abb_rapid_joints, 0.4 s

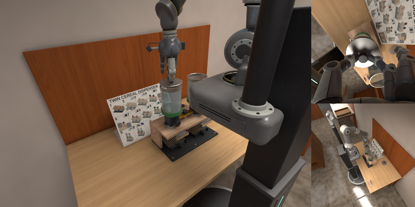R joints -17 -6 1 142 -14 49 37, 353 89 421, 3 -1 -100, 86 -51 3, 20, tips 0 -23 175, 30 98 175, 0 21 177, -30 95 176. Torso joints 920. Base. Camera -226 524 678, 76 -44 -48, -54 -84 -8
MoveAbsJ [-17.2,-5.8,0.7,142.3,-14.5,48.8,36.8], vmax, fine, tool0;
g_MoveTo 20.4;
Set_thumb [0.0,-23.0,175.2];
Set_index [30.3,98.2,175.3];
Set_middle [0.0,20.7,177.2];
Set_ring [-30.3,94.7,176.0];
Set_torso [920.5];
Set_base [0.0,0.0,0.0];

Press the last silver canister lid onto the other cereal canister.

MoveAbsJ [-17.2,-5.0,0.9,141.8,-15.0,49.1,37.8], vmax, fine, tool0;
g_MoveTo 5.5;
Set_thumb [0.0,4.1,163.0];
Set_index [30.3,98.3,175.3];
Set_middle [0.0,-20.1,155.2];
Set_ring [-30.3,94.6,176.1];
Set_base [0.2,0.0,0.0];
